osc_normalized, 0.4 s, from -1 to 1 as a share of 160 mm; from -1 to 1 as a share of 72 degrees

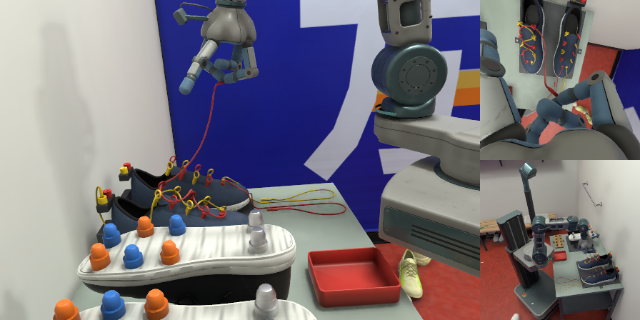R 500 218 309, 15 7 -99, 26 -97 -3, 82, tips 0 -125 137, 8 0 130, 0 -24 98, -8 0 130. Base. Camera -122 708 433, 72 -60 -34, -66 -75 -7

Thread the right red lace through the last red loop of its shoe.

[-0.179, -0.026, -0.296, 0.062, 0.061, -0.350, -0.02, 0.000, 0.000, 0.000, 0.000, 0.000, 0.000, 0.000, 0.000, 0.000, 0.000, 0.000, 0.000, 0.000, 0.000, 0.000]
